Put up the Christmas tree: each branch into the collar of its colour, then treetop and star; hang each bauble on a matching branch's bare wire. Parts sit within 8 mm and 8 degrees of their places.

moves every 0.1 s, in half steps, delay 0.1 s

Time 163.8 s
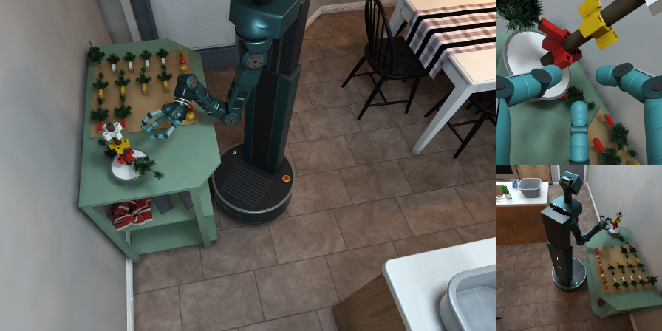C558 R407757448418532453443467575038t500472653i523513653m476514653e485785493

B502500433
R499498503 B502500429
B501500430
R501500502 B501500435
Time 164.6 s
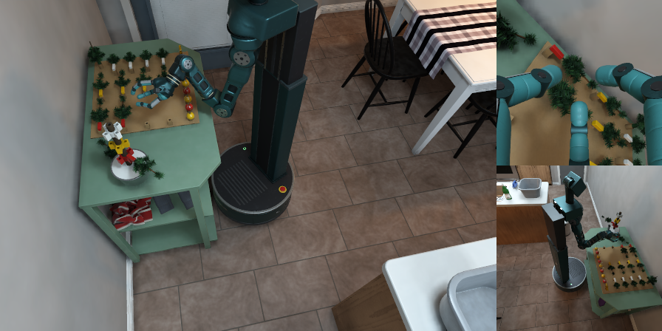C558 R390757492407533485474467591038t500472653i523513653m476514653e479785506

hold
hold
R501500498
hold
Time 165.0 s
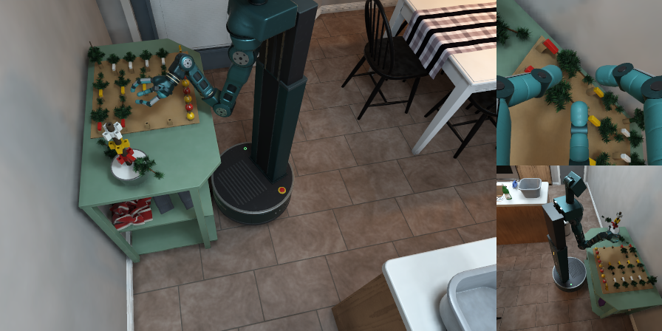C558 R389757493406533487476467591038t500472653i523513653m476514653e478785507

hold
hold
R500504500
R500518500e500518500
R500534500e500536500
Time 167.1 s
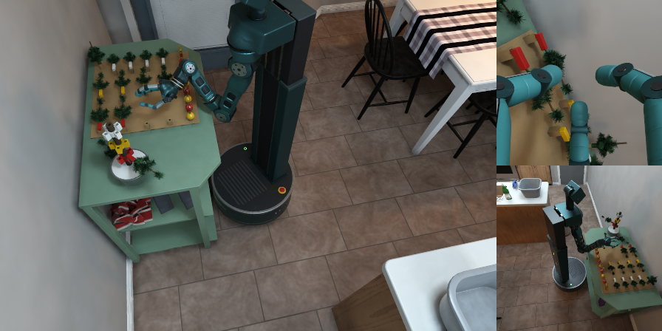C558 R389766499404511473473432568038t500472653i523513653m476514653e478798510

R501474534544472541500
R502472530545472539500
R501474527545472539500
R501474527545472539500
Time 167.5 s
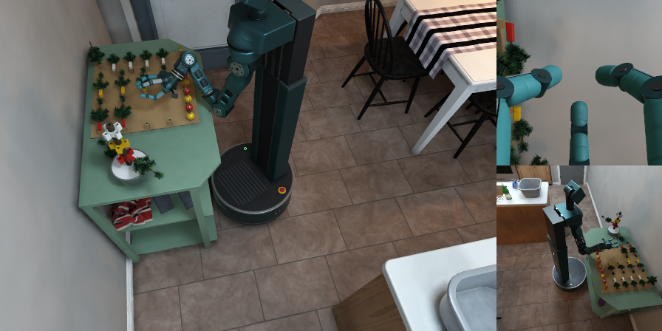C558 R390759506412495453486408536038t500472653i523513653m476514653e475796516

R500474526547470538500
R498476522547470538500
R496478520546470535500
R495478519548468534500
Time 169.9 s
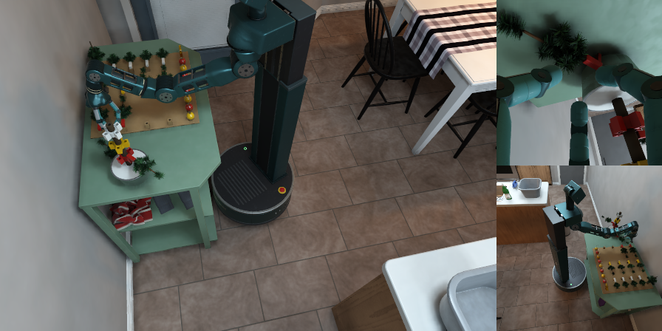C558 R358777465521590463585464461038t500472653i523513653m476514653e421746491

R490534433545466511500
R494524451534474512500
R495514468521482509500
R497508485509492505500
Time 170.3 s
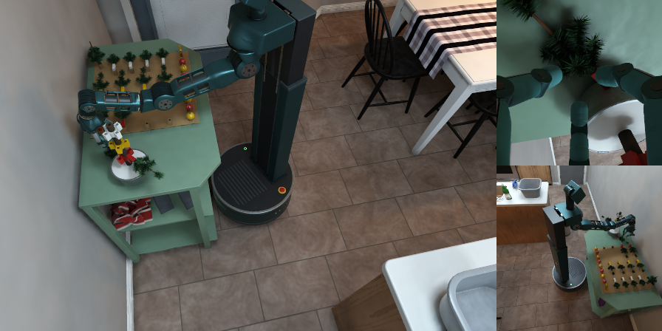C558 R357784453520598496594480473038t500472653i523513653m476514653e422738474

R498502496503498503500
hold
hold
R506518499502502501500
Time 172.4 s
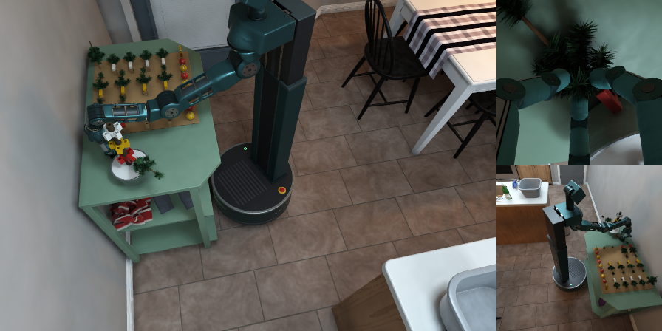C558 R359795452517599501595484473022t500481653i517510653m484509653e427747471

R500498500502500501500m511494494
R500498500503498503500t500510496
R502496501504498501500
R502496501507496501500
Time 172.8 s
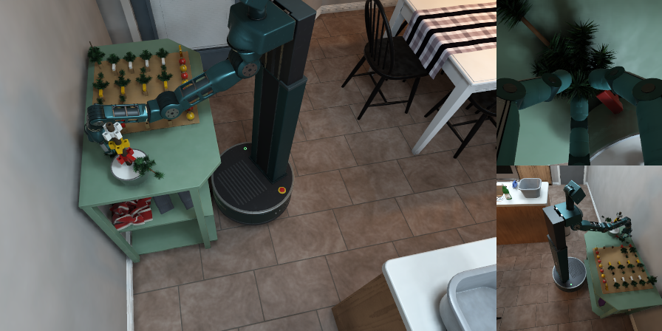C558 R359795452516599503595485474020t500482653i517510652m485509652e427748471

R500494500507496501500
R500488503506498502500
R502480504504500501500
R502470504504500501500
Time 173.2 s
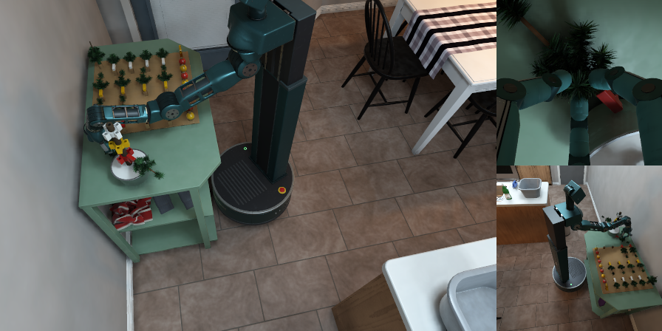C558 R359793453515599508596487475020t500482653i517510652m485509652e427747469

R502460504504502501500
R502460504503502503500
R502466504503502503500
R500482503
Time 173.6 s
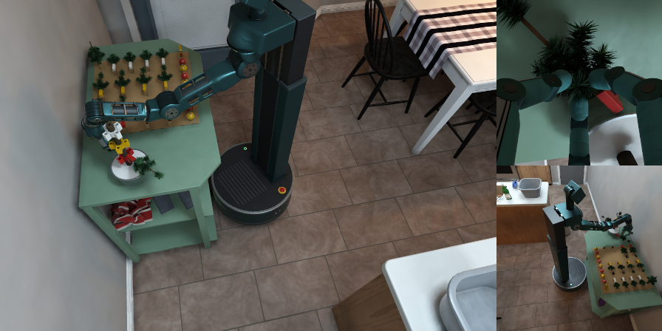C558 R360785454514599510596489474020t500482653i517510652m485509652e427745469

R500494500
hold
hold
R492478504492498504500
R482454506481496505500
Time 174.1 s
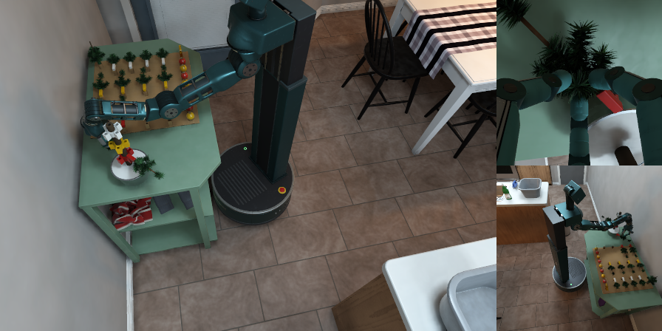C558 R360784454513599510596490474020t500482653i517510652m485509652e427745468

R477434502462502508500
R478422495447510508500
R485426490439518505500t500511495i486491493m512494494
R494436485437524498500t500512494i485490492m514494493
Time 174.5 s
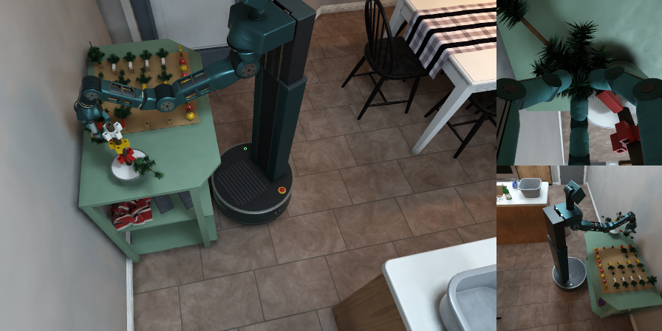C558 R355769453507597478595487473020t500482653i517510652m485509652e423743476

R502444481438528494500t500513494i483489491m515493492
R506446479440530488500t500514493i482489490m516492491
R509448479441530480500m516492491
R512446479442530476500i483489490m516492491
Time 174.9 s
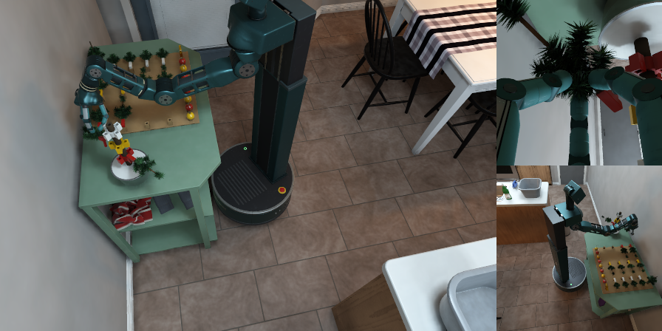C558 R355756447503577436587467464019t500483652i517510652m485509652e421744486

R513444477445530473500i483489490m516493492
R513442474447530467500i483489490m516493492
R511440470451528462500i482489490m516493492
R511440468454528458500i482489490m516493492
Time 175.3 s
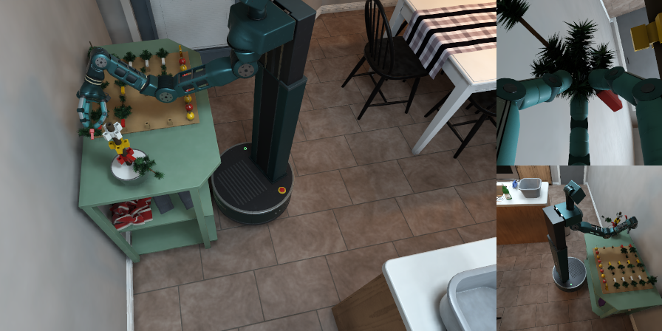C558 R358742441499545411567434466019t500483652i517510652m485509652e421747492

R509440464458528453500i483489490m516493492
R507444459462526448500i483489490m516493492
R504448457466526447500i483489490m516493492
R503454456470526445500i482489490m516493492
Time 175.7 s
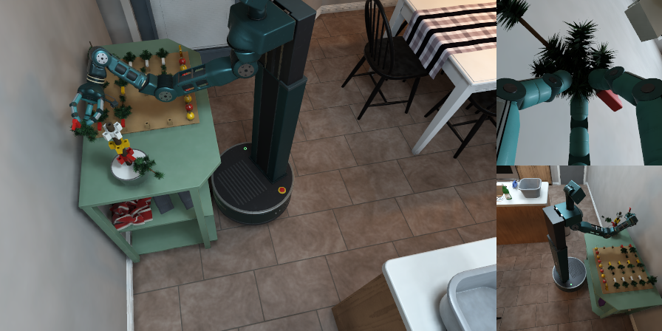C558 R360729433490518402532407480019t500483652i517510652m485509652e421746492

R499460453476526441500t501513494i482489490m516493492
R499468450480526440500t501513494i482489490m516493492
R496476451485528439500t501513494i483489490m516493492
R494484451490530440500t501513494i482489490m516493492
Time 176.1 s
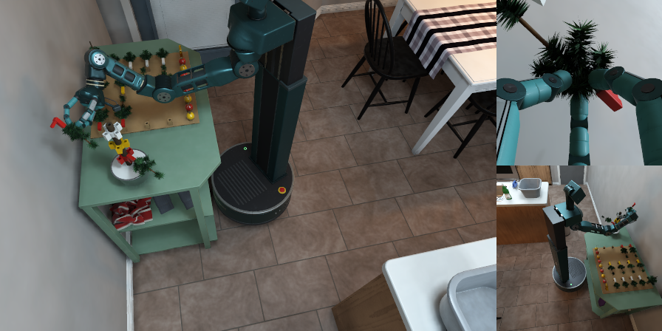C558 R359720422475508403487401495019t500483652i517510652m485509652e420742487

R494490451494532441500t501513494i482489490m516494492
R495498452497534441500t501513494i482489490m516494492
R497504456498536442500t501513494i482489490m516494492
R497510459500538443500t501513494i482489490m516494492
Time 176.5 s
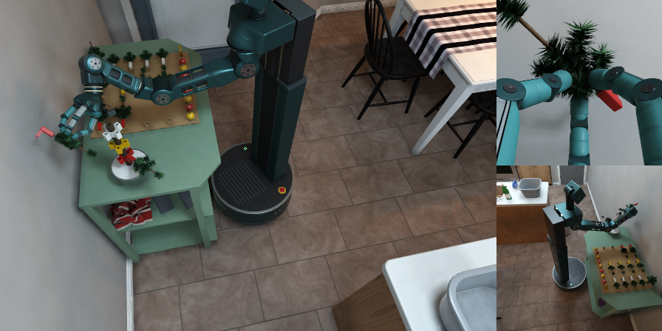C558 R357719412458519411445417508019t500483652i517510652m485509652e420736479

R498514465501542444500t501513494i482489490m516494492
R500518469503542446500t501513494i482489490m516494492
R504520473505544447500t501513494i482488490m516494492
R506520477505546450500t501513494i482488490m516494492
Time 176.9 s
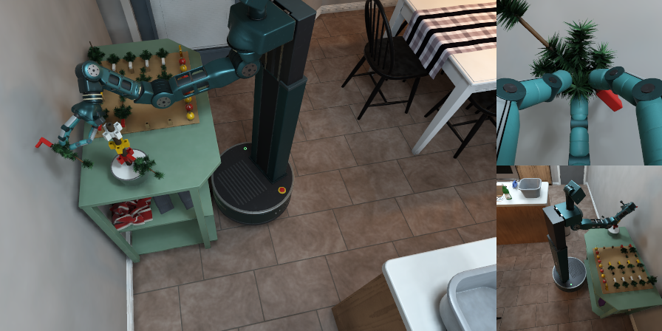C558 R357723405445541427421445528019t500483652i517510652m485509652e422732471

R510524482504548451500t501513494i482488490m516494492
R511524486504548451500t501513494i482489490m516494492
R516524490504548451500t501513494i482489490m516494492
R519526492502550453500t501513494i482488490m516494492
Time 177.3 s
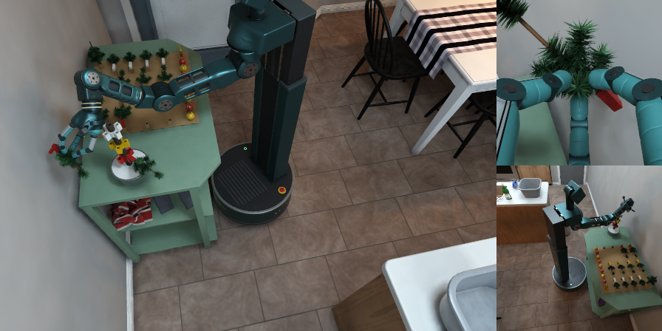C558 R359729401443564449421474556019t500483652i517510652m485509652e424729464

R519528495501552454500t501513494i482488490m516494492
R521526496501552454500t501513494i482488490m516494492
R521528499500552456500t501513494i482489490m516494492
R521530499498552458500t501513494i482489490m516494492
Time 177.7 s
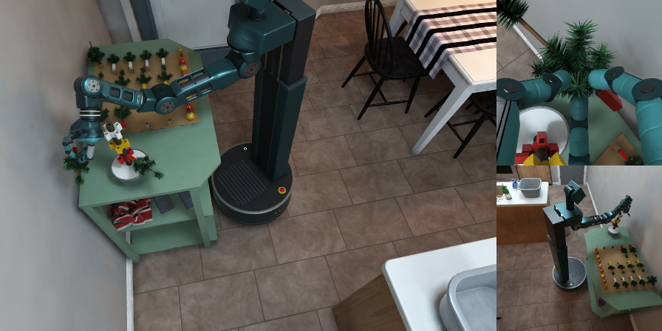C558 R364735401453584471444498583019t500483652i517510653m485509652e426726459

R519534505497552456500t501513494i482488490m516495492
R516532508497552456500t501513494i482488489m516495492
R513536513497552456500t501513494i482488489m516495492
R510538516497552456500t501513494i482488489m516495492
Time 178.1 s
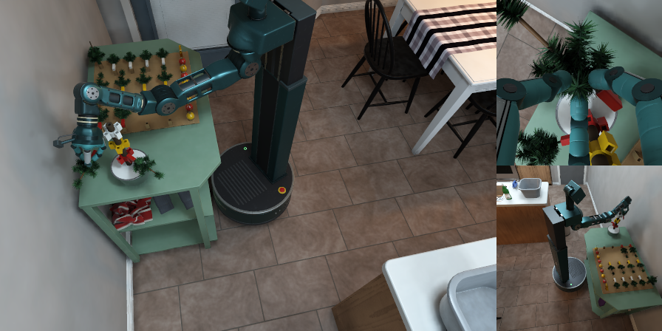C558 R368743402475595484482512598019t500483652i517510652m485509652e427726457

R509538523497550459500t501513494i483489490m516495492
R507532526499546463500t501513494i483489490m516495492
R505522522501536470500t501513494i482488489m516495492
R506512515502524481500t501513494i482488489m516495492
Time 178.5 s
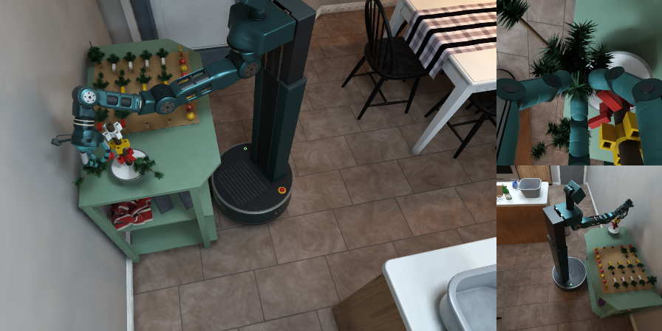C558 R371751407499599487521512597019t500483652i517510652m485509652e426727459

R504506508502512491500t501513494i482488489m516495492
Rt501513494i483488489m516495492
Rt501513494i482488489m516495492
R500498500t501513494i483488489m516495492
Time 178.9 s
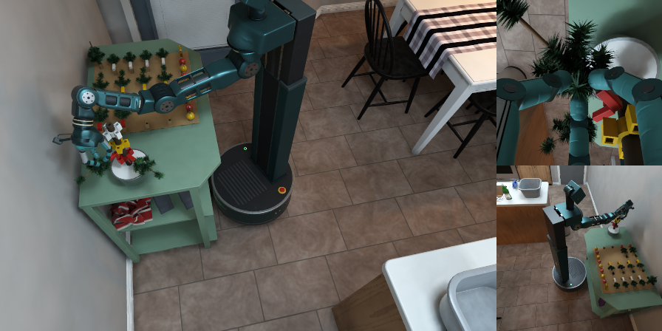C558 R371752409505599488530510595019t500483652i516510652m485509652e426727460

Rt501513494i483488490m516495492
Rt501513494i483488489m516495492
R502502501t501513494i483488489m516495492
R502508501501502498500t501513494i483488489m516495492
R500514500501502496500t501513494i483488489m516495492
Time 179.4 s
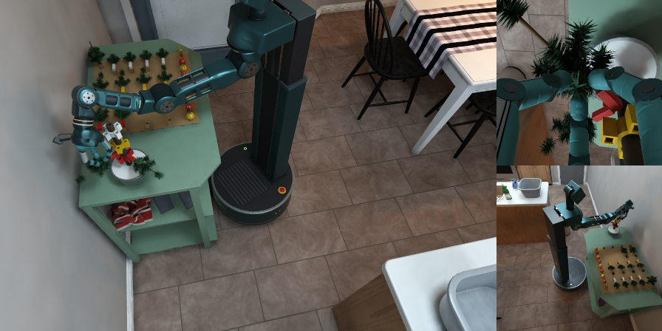C558 R372752409504599488530510595019t500483652i516510652m485509652e426727460

R501514498t501513494i483488489m516495492
R500516500t501513494i483488489m516495492
R500520500503500500500t501513494i483488490m516496492
R498522499t501513494i483488490m516496492
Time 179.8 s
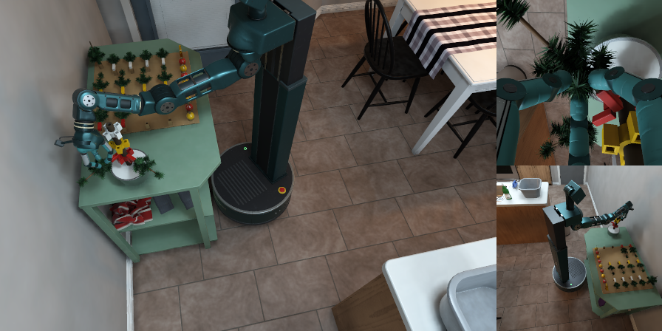C558 R372756409506599489531509595019t500483652i516510652m485509652e426728460

R500522497501500498500t501513494i483488490m516496492
R500518497501500498500t501513494i483488490m516496492
Rt501513495i483488490m516496493
R500500500t501513495i483488490m516496493
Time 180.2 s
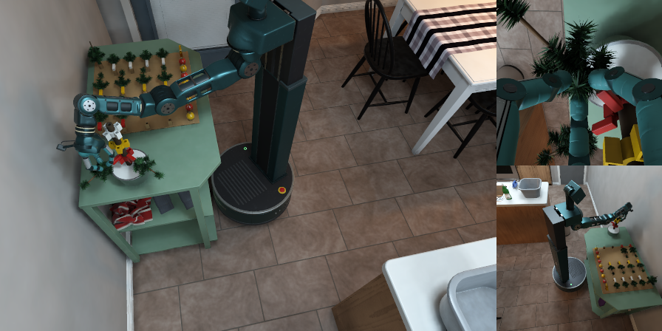C558 R372760409507599491531507595019t500483652i516509652m485509652e426729460

Rt501513494i483488490m516496493
Rt501513494i482488490m516496493
Rt501506497i491494495m508498496
Rt500500501i499500500m501500500
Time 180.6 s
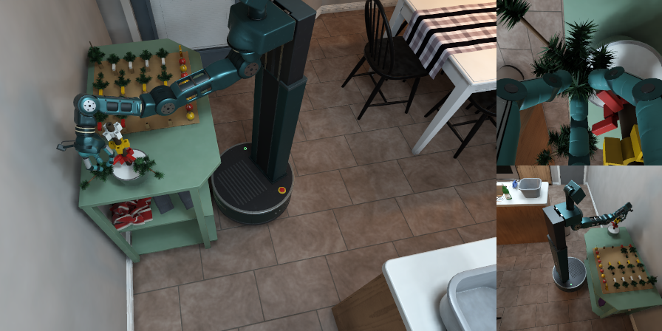C558 R372760409507599491531507595019t500483653i517510652m485509652e426729460

Rt500499500i501500500m499500500
Rt500499500i501501500m499501500
Rt500498499i501501499m498501499
Rt500498499i502501499m498501499
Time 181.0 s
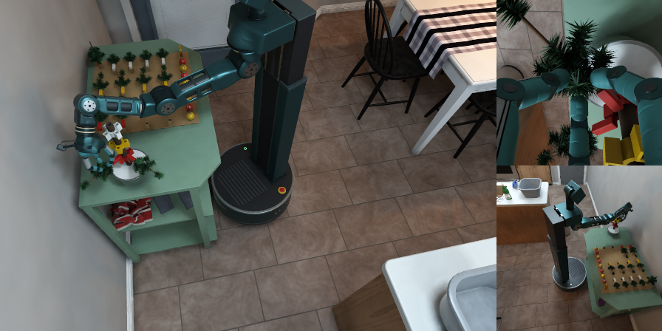C558 R372760409507599491531507595023t500481653i519511653m483510653e426729460

Rt500495499i504502500m496502500
Rt500496500i502501501
Rt500498500
Ri499500500
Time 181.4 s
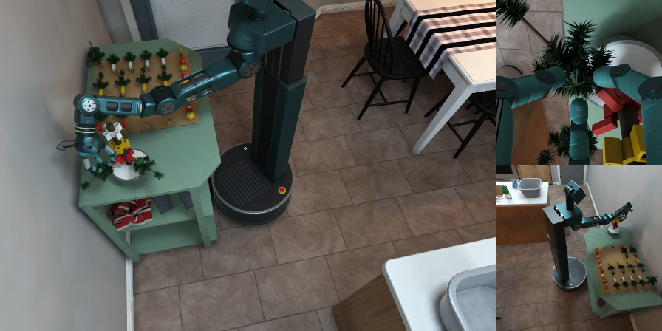C558 R372760409507599491531507595031t500476653i521512653m480512652e426729460

R500494500
R499484502
R497472503
R497464503
R497464503
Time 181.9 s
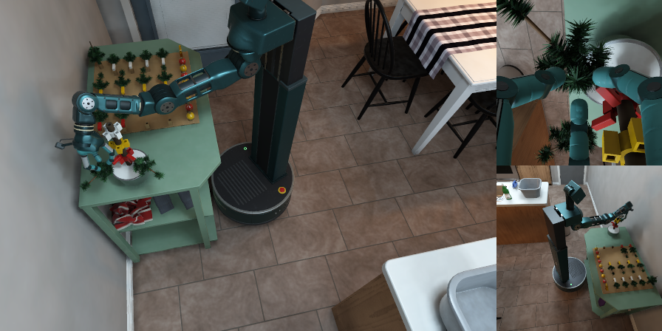C558 R371757409507599491531507595031t500476653i521512653m480512652e426727460

R499470504
R500480503
hold
R498498499
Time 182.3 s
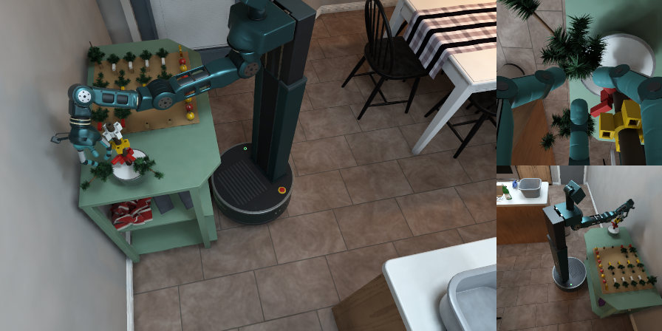C558 R371750410507599491531507595031t500476653i521512653m480512652e425722460

hold
hold
R492504504500512497500t500497500i503502500m497502500
R481508508498526496500
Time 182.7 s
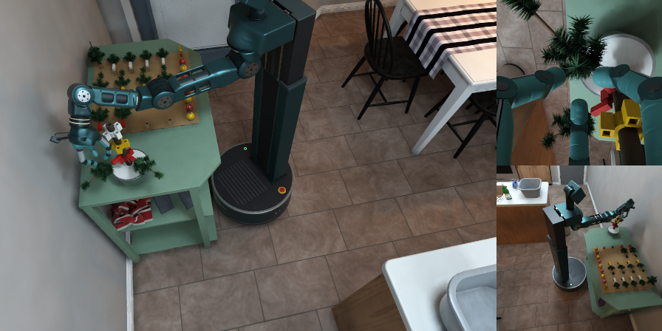C558 R371750409507599491531507595031t500476653i521512653m480512652e425721460

R462512521494542495500t500497500
R447518537491550495500
R440524557492546494500
R443528573495538496500
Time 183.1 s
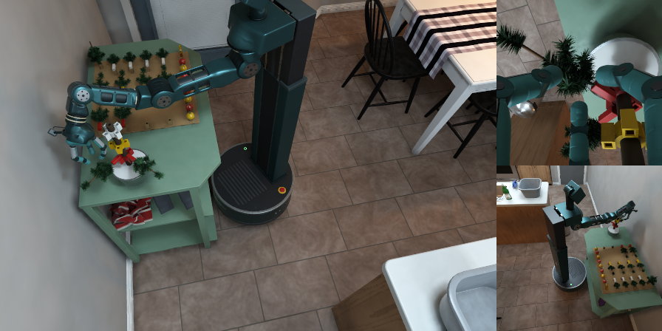C558 R363753414507599485556509582038t500473653i523514653m477513652e424723463

R450530583498530499500
R461530587501522498500
R465528590503516497500
R468528593503516497500
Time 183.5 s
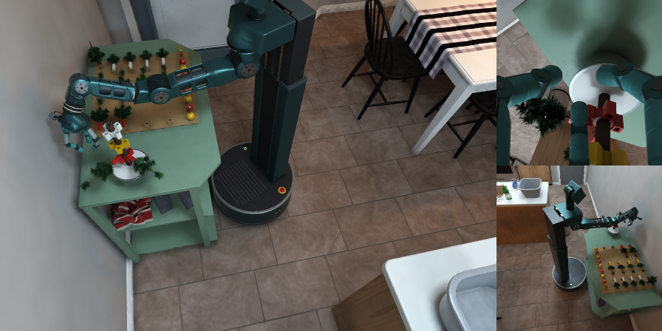C558 R352759431506598481574508566038t500473653i524514653m477513652e420728473

R473528594501516498500
R475528593501518498500
R475526593501518498500
R477526595500518500500
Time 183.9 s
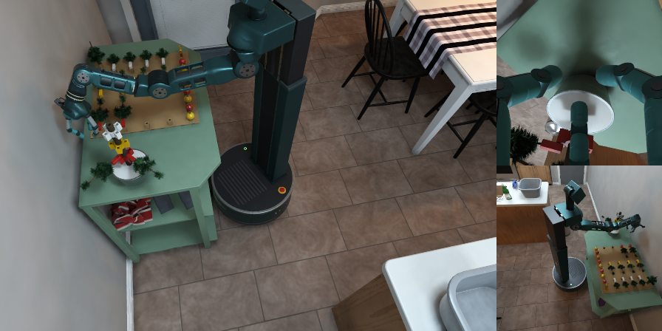C558 R346765451505598481582506556038t500473653i524514653m477513652e418732484

R477524595502518501500
R479526596503518503500
R480526594502518504500
R481524593502518507500
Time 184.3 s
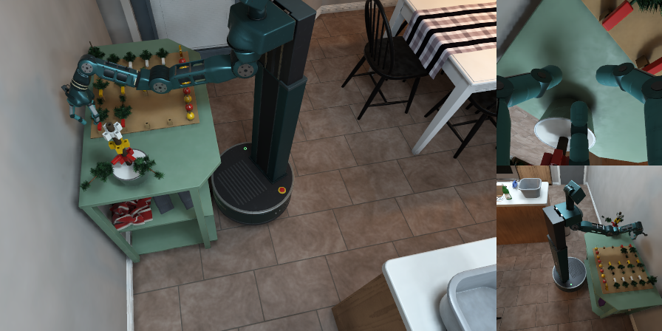C558 R341771473502598481589506545038t500473653i524514653m477513652e418736495

R484522590502516507500
R487520582502514507500
R489516561502512504500
R494510539502508504500
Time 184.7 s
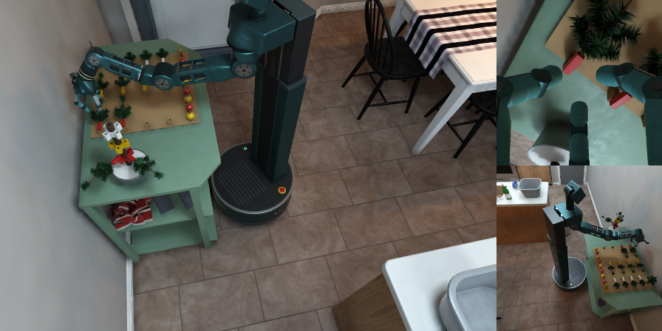C558 R337776492495598482594510533038t500473653i524514653m477513652e419741505

R498504519
hold
hold
hold
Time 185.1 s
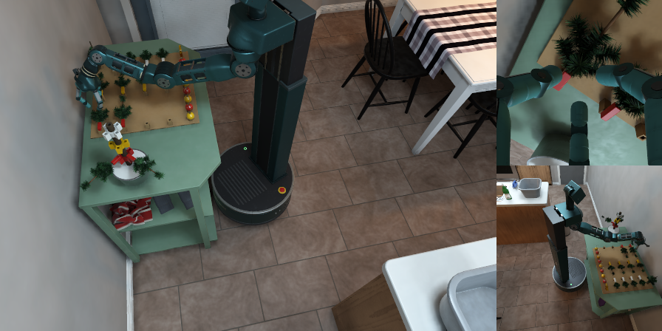C558 R336777498493598483595512530038t500473653i524514653m477513652e420742507

R497520495
R496538492500502500500
R498544490
R496538492
